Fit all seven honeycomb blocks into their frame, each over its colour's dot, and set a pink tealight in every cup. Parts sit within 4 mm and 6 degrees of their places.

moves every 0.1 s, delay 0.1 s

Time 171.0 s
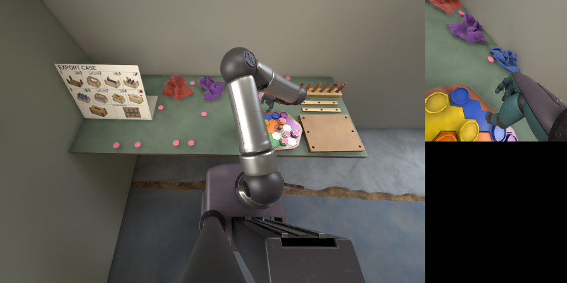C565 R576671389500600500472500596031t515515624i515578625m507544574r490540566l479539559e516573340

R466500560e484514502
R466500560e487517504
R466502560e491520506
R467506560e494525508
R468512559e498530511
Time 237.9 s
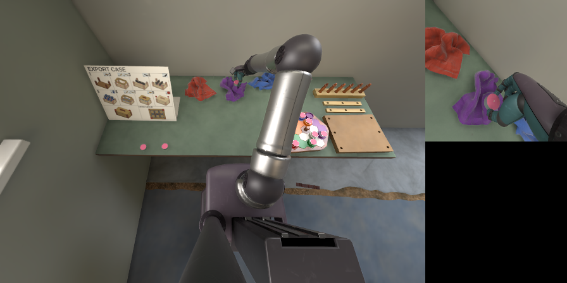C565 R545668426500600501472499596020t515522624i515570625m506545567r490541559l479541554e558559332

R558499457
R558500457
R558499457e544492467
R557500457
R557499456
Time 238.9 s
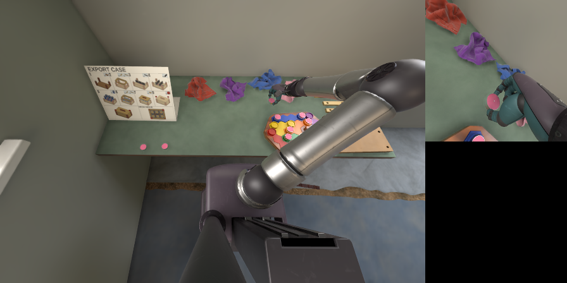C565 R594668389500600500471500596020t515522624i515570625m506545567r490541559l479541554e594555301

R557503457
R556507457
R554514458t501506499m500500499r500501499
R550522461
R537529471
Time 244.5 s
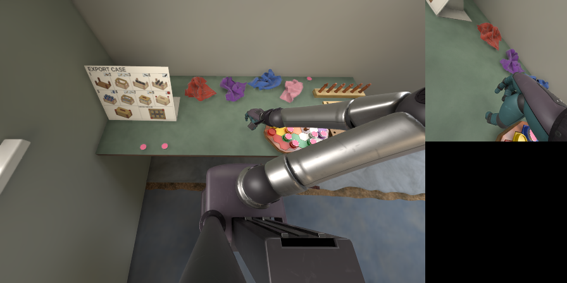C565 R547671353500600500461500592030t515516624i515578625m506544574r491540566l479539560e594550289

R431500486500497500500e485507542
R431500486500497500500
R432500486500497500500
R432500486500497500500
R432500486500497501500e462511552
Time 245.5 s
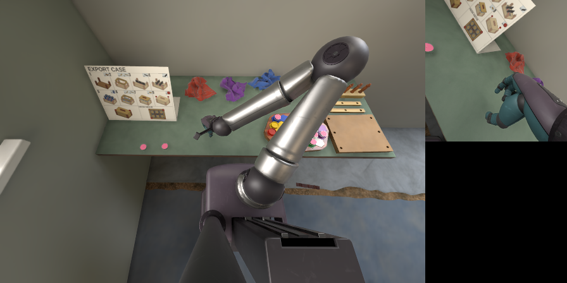C565 R488671342500600500452501588030t515516624i515578625m506544574r491540566l479539560e564558329

R432500486500497500500e439515528
R432500486500497500500e439516523
R433500486500497500500e439517518
R433502486500497501500e440519514
R434506486500497501500e440523511
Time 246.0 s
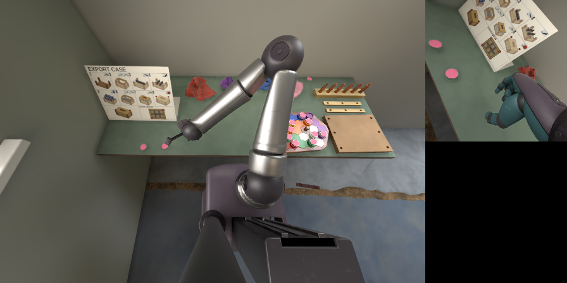C565 R459672337501600499449501586030t515516624i515578625m506544574r491540566l479539560e538565339

R435512487501497501500e440527509
R440523488501497500500e441534507
R447532489e445538506
R464538492500498500500e458538505
R481537495e472533505
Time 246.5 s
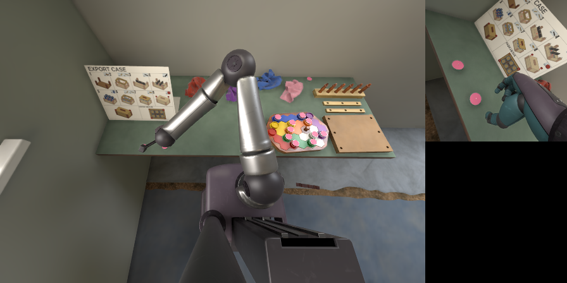C565 R433680332501600499445501584030t515516624i515578625m506544574r491540566l479539560e514579342

R494526497
R499513498
hold
hold
hold
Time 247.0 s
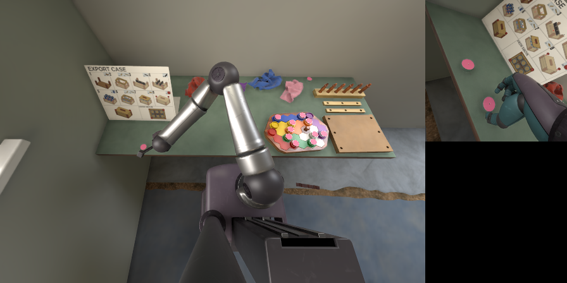C565 R430689332501600500445501583030t515516624i515578625m506544574r491540566l479539560e511584343

hold
hold
R502499499
R503499499
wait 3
R501505501
R501511502501499501500
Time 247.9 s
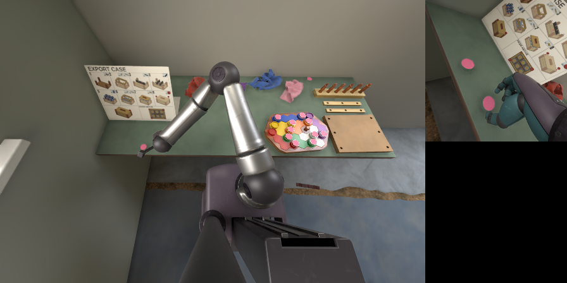C565 R430689332501600500445501583030t515516624i515578625m506544574r491540566l479539560e511584343

R501516502
R501517501
R500513500
R501508499
R501504499
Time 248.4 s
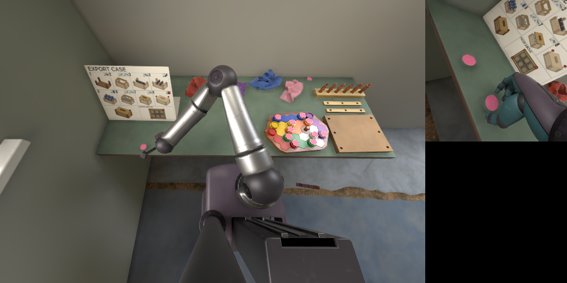C565 R430696332500600500444500583030t515516624i515578625m506544574r491540566l479539560e509589344

hold
hold
Rt500505500i500495500
hold
Ri500495500
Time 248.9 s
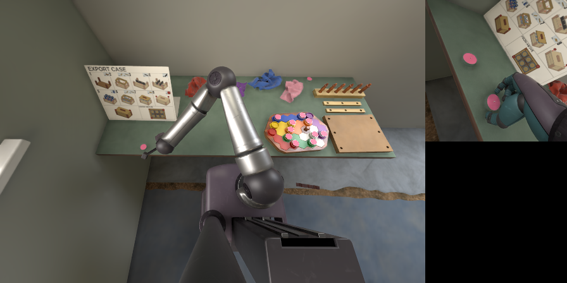C565 R430696333500600500444500583025t515519624i515575625m506544574r491540566l479539560e509589344

Rt500504500i500495500
Rt500504500i500495500
Ri500495500
Rt500501500i500498500
Rt500505499i500494499m500500498r499500498l500501499
R501499499m500500497r500500497l501500497
Rt500507499i500493499m500500497
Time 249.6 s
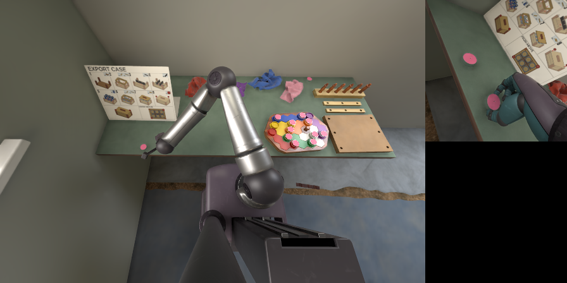C565 R430696333500600500444500583020t515522624i515570626m506544573r490540565l479539559e509589344

Rm500500497r500500497l501500497
Rm500500497r500500497
Rm500500497l500501498
hold
R501497499m500500497r499501498l500501499
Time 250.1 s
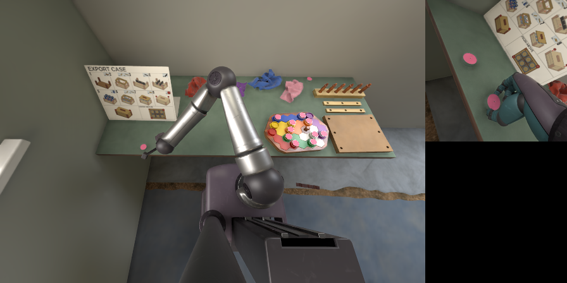C565 R430696332500600500444500583020t515522624i515570626m506544568r491540561l479540555e509589344

R501485499500501500500
R502470499e509481497
R508453501500502500500e520467495
R517444502500502500500e530458493
R532445506500503500500
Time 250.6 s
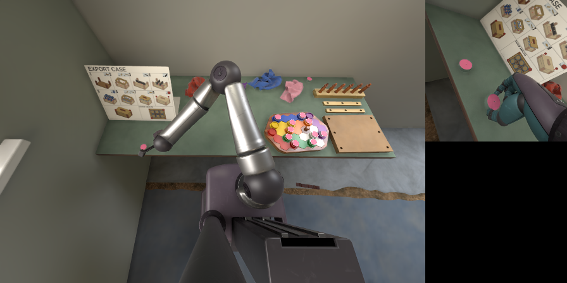C565 R434680333500600500446499584020t515522624i515570626m506544566r490541560l479540554e515580342

R546453508500503500500
R558466510500503500500
R564477511500503500500e561468488
R568486512500503500500e562475486
R569493512500504500500e562480485
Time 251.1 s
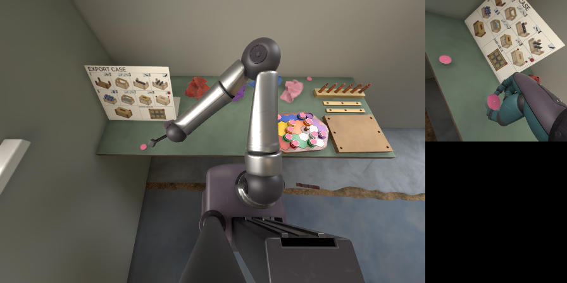C565 R455669337499600501449499586020t515522624i515570626m506544566r490541560l479540554e538563337

R570497512e561481480
R570499512500503500500e560483476
R570499512499503500500e560484470
R570499512499504499500e559486466
R570500512500504499500
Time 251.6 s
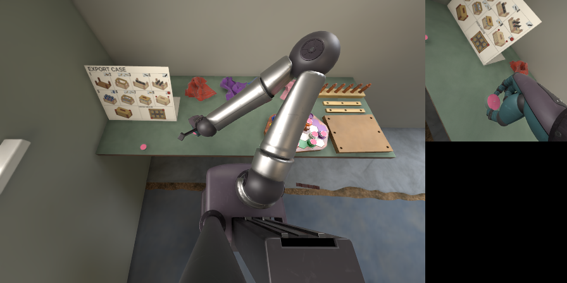C565 R485668343499600500454500589020t515522624i515570626m506544566r490541560l479540554e565556326

R570500512500504499500
R570500512500503500500
R570500512500503500500e544489449
R570500513500504500500e540492449
R569500513500504500500
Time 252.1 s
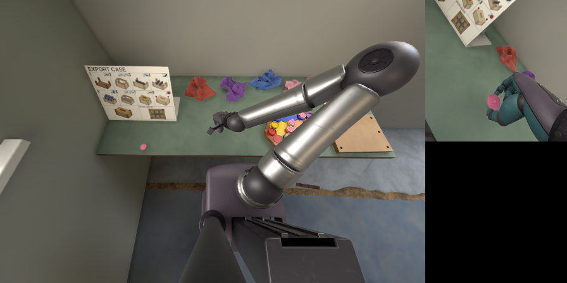C565 R514668348500600500458500591020t515522624i515570626m506544566r490541560l479540554e585550306

R569500513500504500500
R569500512500503500500
R570499512500503500500
R570499512500503500500t499506499i501493498r500501499l500500499
R570500513500504499500
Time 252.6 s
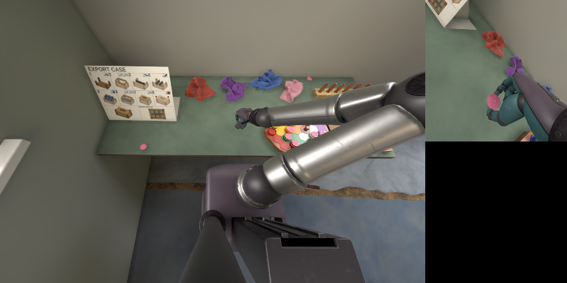C565 R547668355499600500463500593020t515522624i515570626m506544566r490541559l478541554e592547288

R569500513500504499500
R569501513500504499500
R569501512500504500500
R569504512
R568507512500503500500e512511501
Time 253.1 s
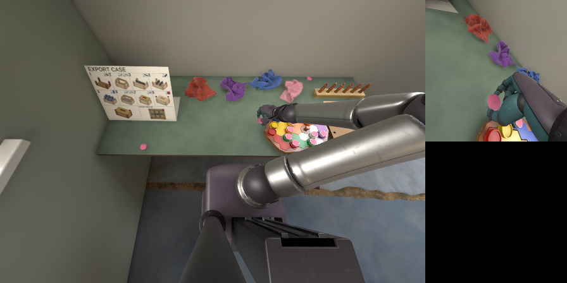C565 R574669360499600500468500595020t514522624i515570625m506544566r490542559l478540553e595548281

R566514512500503500500e517517506
R560522511500503499500e522524509
R544530508501503499500e526530509
R526533505e525531508
R510525502e518523505
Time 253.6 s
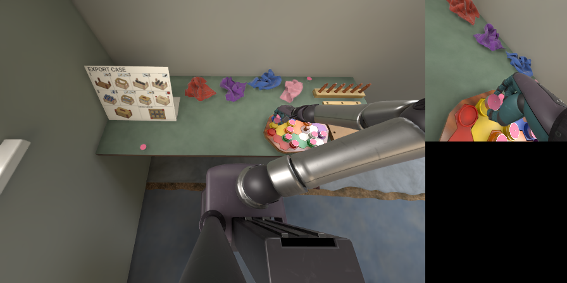C565 R596679364500600500472500596020t514522624i515570625m506544566r490542559l478540553e604558284

R503513500e509512502
Re503504500
hold
hold
R497500499
R496502500
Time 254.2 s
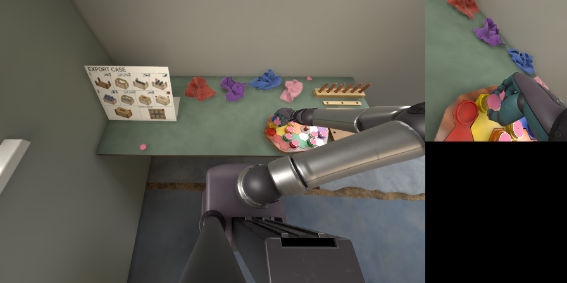C565 R597682364500600500472500596020t514522624i515570625m506544566r490542559l478540553e606561285

R496505500
R498508500
R499508499t501506499i501494499
R500506499
R500504499
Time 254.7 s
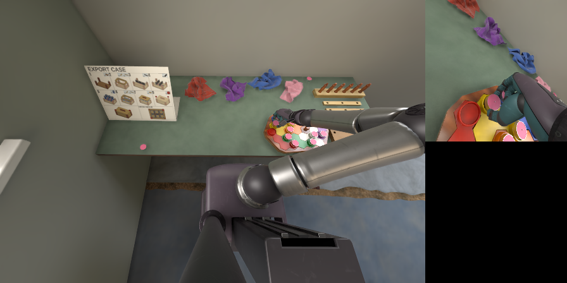C565 R597685364500600500472500596020t514522624i515570625m506544566r490542559l478540553e608563285

R499503499500500500500t501505499i501495499
Rt500502500i500498500
Rt500499500i500501500
Rt500497500i500503500
Rt500495500i500505500
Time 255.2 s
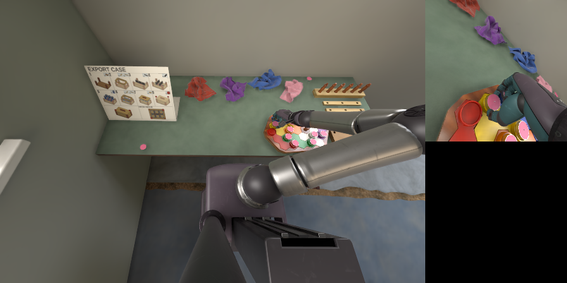C565 R596686364500600500472500596021t514521625i515571625m506544566r490542559l478540553e608564285

Rt500493500i500507500m500500504r500499503l500499502
Rt501494500m500500506r500499505l500499504
Rt501498500i500503500m500500506
Rm500500504r500500504l501500504
Rl501500502
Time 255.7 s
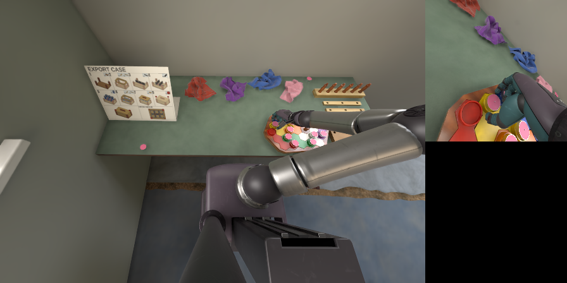C565 R596686364500600500472500596031t515515624i515578625m506543572r490540563l478539557e608564285

Rt500501500m500500502r500500502
Rl500500501
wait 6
R498486499
R495472499500499500500
R479463496500498500500
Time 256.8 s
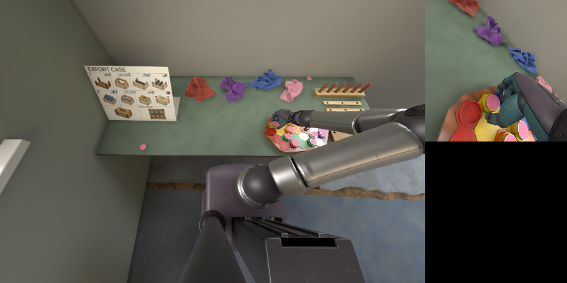C565 R596682364500600500472500596030t515516624i515578625m506543574r490541566l478539559e606561284

R460464493500496500500
R443473489500495500500
R435482488500494500500
R431490487500494501500
R431495487500494501500
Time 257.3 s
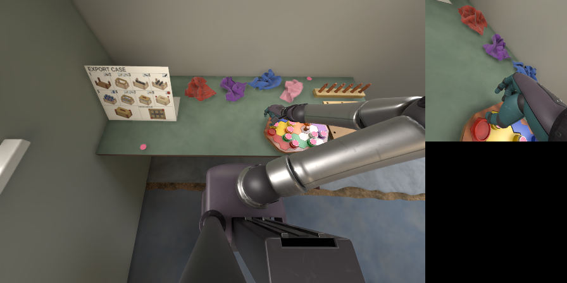C565 R574671361500600500465500594030t515516624i515578625m506543574r490541566l478539559e597550283

R431497487500494500500
R431499487500494500500
R430499487500494500500
R430499487500494500500e494505527
R430499487500494500500
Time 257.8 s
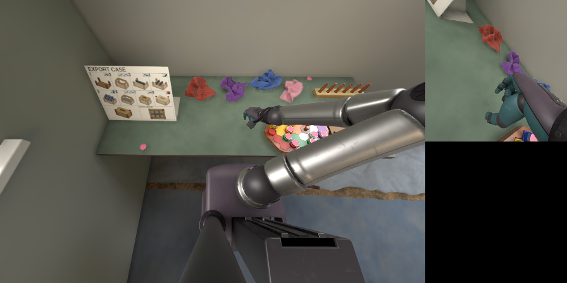C565 R545671356500600500457500590030t515516624i515578625m506543574r490541566l478539559e594550290

R430499487500494500500
R430500487500494501500
R430499487500494501500e479509546
R431499486500494501500e473511548
R431499487500494500500e466511549
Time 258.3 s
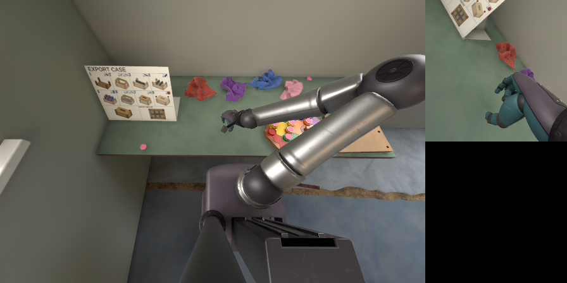C565 R515671350500600500449500586030t515516624i515578625m506543574r490541566l478539559e587553308

R431499487500494500500e460511548
R430499487500494500500e454512546
R431499487500494500500e450511542
R431499486500494500500e446512538
R431499487500494500500e444512533
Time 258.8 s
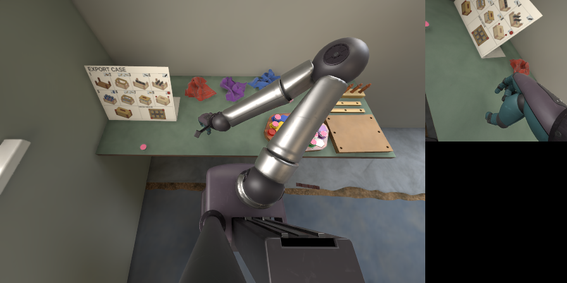C565 R485671345500600500442500581030t515516624i515578625m506543574r490541566l478539559e567558327

R431499487500494500500e443513529
R431499487501494501500e442514524
R431499487501494501500e442515520
R431499487500494501500e443517516
R432499487500494500500e443516512
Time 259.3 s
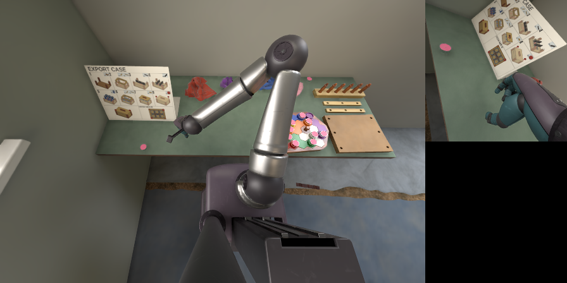C565 R455671340500600500435500576030t515516624i515578625m506543574r490541566l478539559e543564338

R432499487500494500500e444517508
R432499486500494500500e444518504
R432500486500494501500e445520501
R432501487500494501500e446522499
R432505487501494501500e446525497
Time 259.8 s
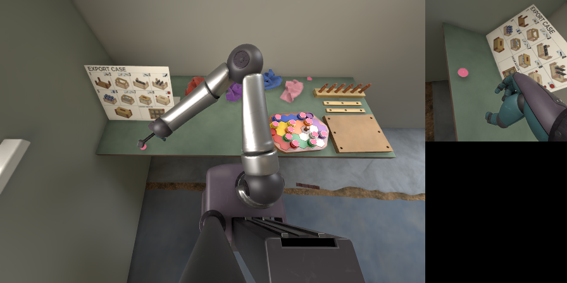C565 R426671335500600499428501570030t515516624i515578625m506543574r490541566l478539559e519571340

R434511488501494501500e446530495
R438522488501495501500e447535494
R446531490500495501500e451539493
R462538492e462538495
R480538496500497500500e475534498
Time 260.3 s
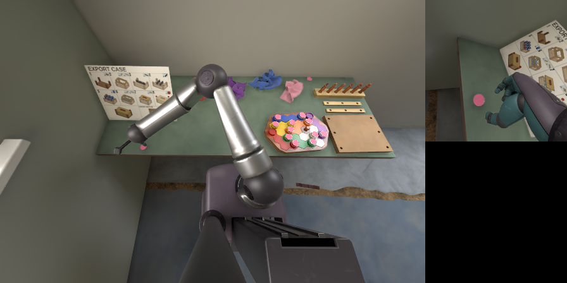C565 R400681331500600499423500564030t515516624i515578625m506543574r490541566l478539559e498586337

R493527498e488521500
hold
R501503499501500501500
hold
hold
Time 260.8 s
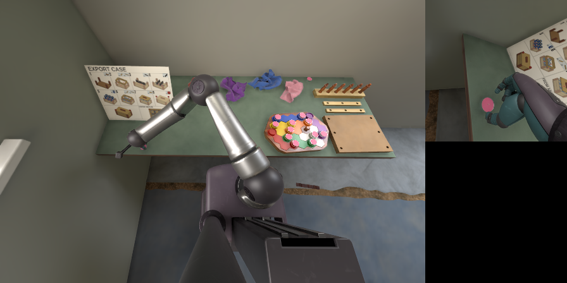C565 R398688331500600500422500563030t515516624i515578625m506543574r490541566l478539559e495591337

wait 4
R502498500
hold
hold
hold
R501506499
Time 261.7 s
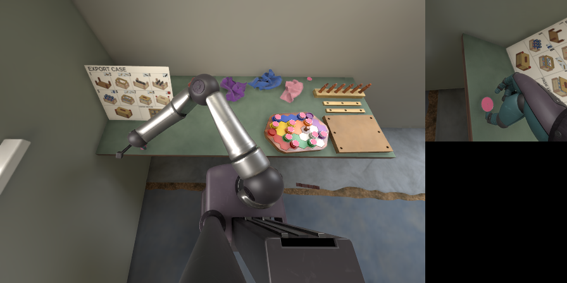C565 R399688331500600500422500563030t515516624i515578625m506543574r490541566l478539559e495590337

R501513499
R501520499
R501521500
R501517500
R501510500
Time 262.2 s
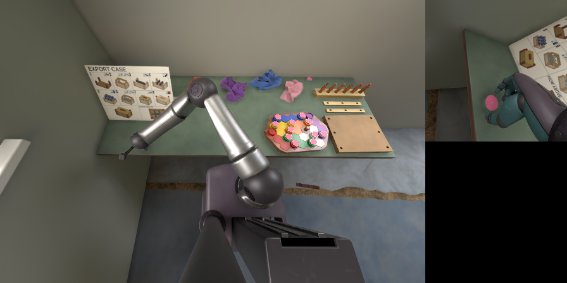C565 R399695331500600500422500563030t515516624i515578625m506543574r490541566l478539559e494595338

hold
hold
hold
Rt500505500i500495500
hold
Rt500505500i500495500
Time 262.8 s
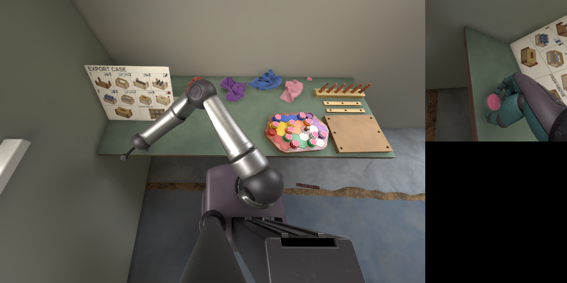C565 R399696331500600500422500563025t515519625i515574625m506543574r490541566l478539559e493596338

Rt500504500i500495500
Rt500504500i500495500
Rt500504500i500495500
Rt500502499i500498499
Rt500506499i501494499m500500498r500500498l501500498
Rm500500497r500500497
Rl501500497
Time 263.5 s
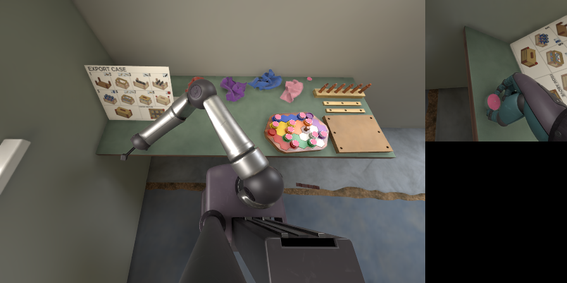C565 R399696331500600500422500563020t515522624i515570625m506543573r490541564l479539558e493596338

Ri500494499m500500497r500500497
Rm500500497r500500497l500500498
Rm500500497l500500498
hold
R501497499m500500497r500501498l500501498
R501487499
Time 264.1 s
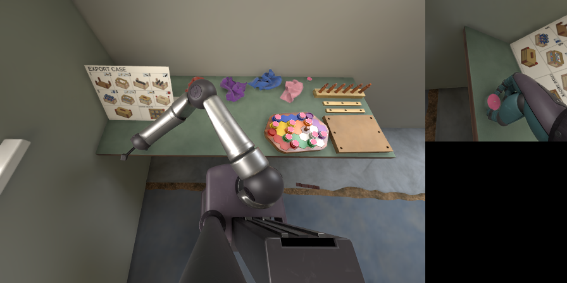C565 R399696331500600500422500563020t515522625i515570625m507544567r490541560l479540554e493596338

R502473499499501500500
R506455501499503500500e514474501
R514444503500504500500
R527443508500505500500
R540449511500506500500
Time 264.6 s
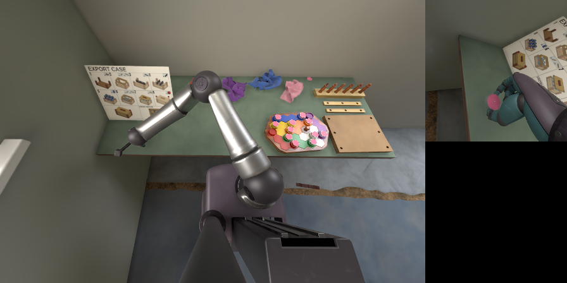C565 R403679332500600500425500566020t515522625i515570625m507544566r490541559l478540554e500584338

R552461515499507500500
R559472518500507499500e551467504
R564483519500507499500e553473504
R566490520500507499500e553477502
R567495519499507500500e553479499
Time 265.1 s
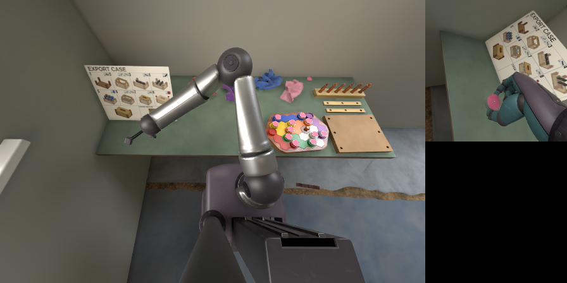C565 R427667340500600500432500574020t515522625i515570625m507544566r490541559l478540554e522569339

R567498520499506500500e553481496
R567499520499506500500e554484494
R567500520500507499500e552485491
R567500519500507499500e552485488
R565500519500507499500e549486485
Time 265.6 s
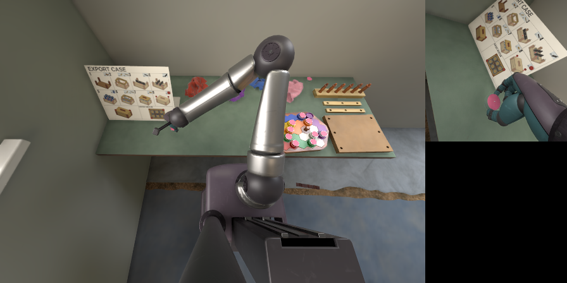C565 R458667349500600499441501580020t515522625i515570625m507544566r490541559l478540554e545562336

R556500517500505500500
R545500513500504500500
R527500507
R513499503
R504499500
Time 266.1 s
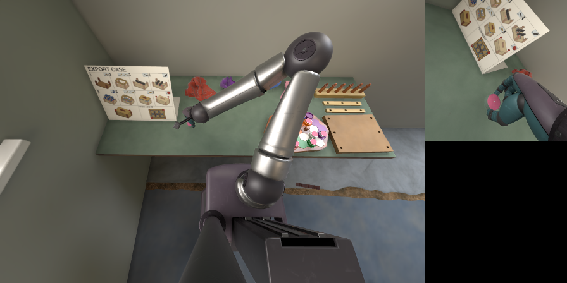C565 R472667354500600499444501583020t515522625i515570625m507544566r490541559l478540554e558558331

hold
hold
B500499500
B500495500
B500488500
B500478500
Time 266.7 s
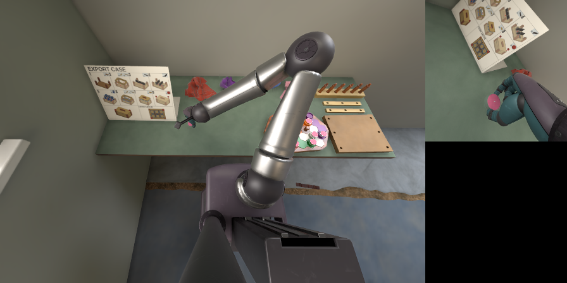C565 R472667354500600499444501583020t515522625i515570625m507544566r490541559l478540554e559558331

B500469500
B500460500
B500453501
B500446501
B500440500
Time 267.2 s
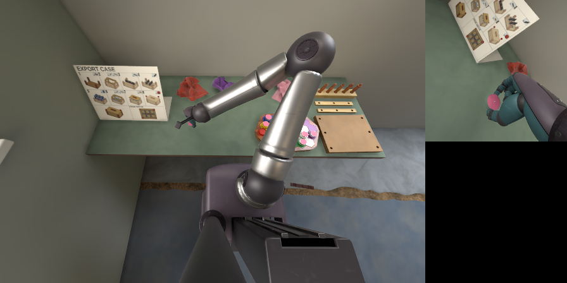C565 R473667354500600499444501583020t515522625i515570625m507544566r490541559l478540554e561558331

B500435500
B501431501
R502500501 B502428502
B502427502
B503427503
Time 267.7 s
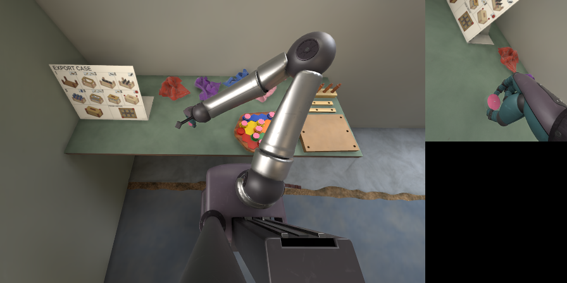C565 R474666355500600499444501583020t515522625i515570625m507544566r490541559l478540554e564558333

B504428503
B504430503
B503434503
B502438502
B500443500
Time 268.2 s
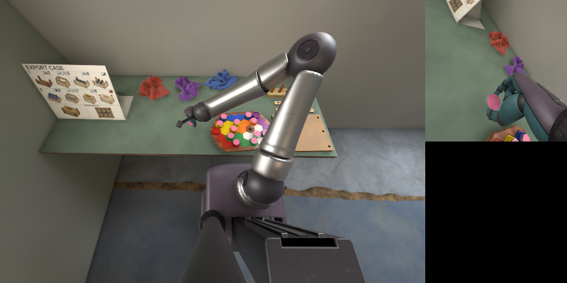C565 R473667355500600499444501583020t515522625i515570625m507544566r490541559l478540554e562558332

B497449497
B497456495
B498464496
B499472497
B500481498
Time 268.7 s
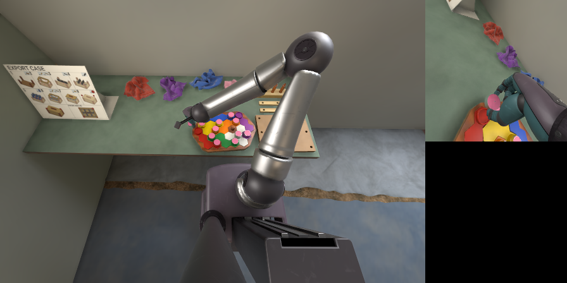C565 R471667355500600499444501583020t515522625i515570625m507544566r490541559l478540554e557558333

B501491499
hold
hold
hold
hold
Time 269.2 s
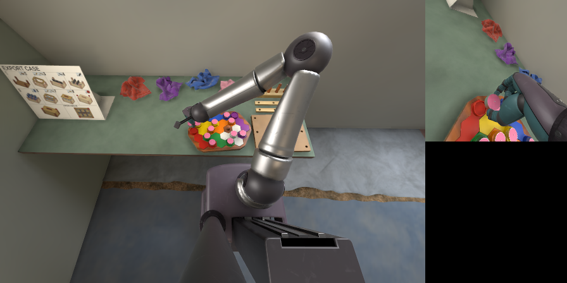C565 R471667355500600499444501583020t515522625i515570625m507544566r490541559l478540554e556558333

hold
hold
R499508501 B500500500
R500516501
R501528502501501500500
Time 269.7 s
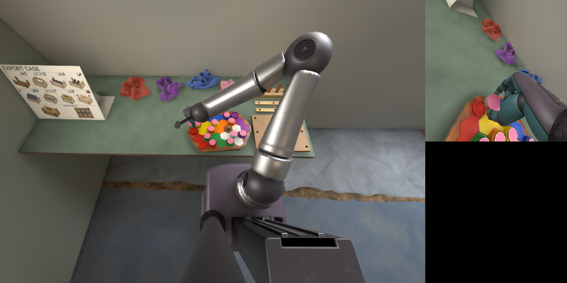C565 R471668355500600499444501583020t515522625i515570625m507544566r490541559l478540554e556560334

R502536502e500533523
R502535502e501533522
R500528501e501527516
R499516501
R499509500
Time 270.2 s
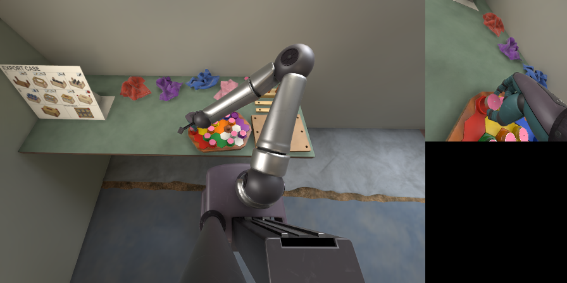C565 R472680355500600500445500584020t515522625i515570625m507544566r490541559l478540554e555572342

hold
hold
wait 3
R499501502
R498502503
R497503503
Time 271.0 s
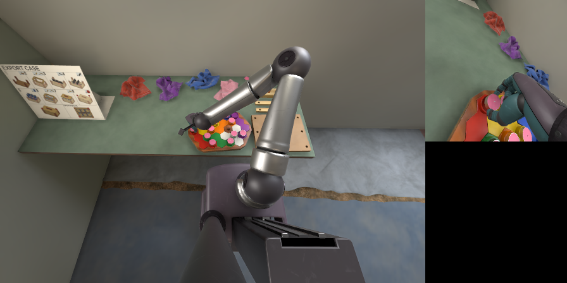C565 R472681355500600500445500584020t515522625i515570625m507544566r490541559l478540554e556572342

hold
hold
hold
R501502501
R502504501
R502507500
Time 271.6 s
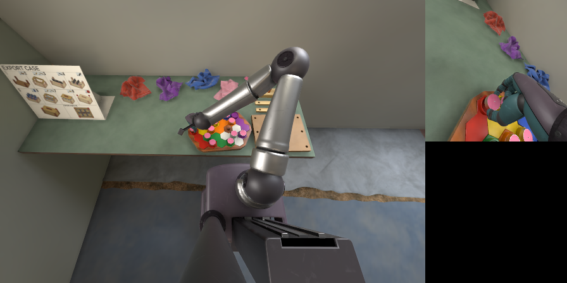C565 R472682356500600500445500584020t515522625i515570625m507544566r490541559l478540554e555573343

R501510500
R500509501
R499508501
R499506501
Rt499504499i501495499
